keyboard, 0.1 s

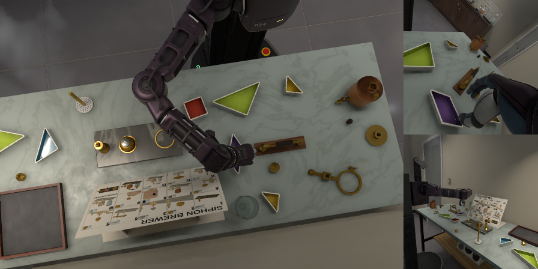R 121 1141 141, -5 100 -1, 97 5 25, 39, tips 12 14 104, 20 65 105, 6 65 105, -8 34 55, -18 33 50. Base. Camera 1266, 0 98 18, 100 0 0

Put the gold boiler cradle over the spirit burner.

B 4 6 1.8
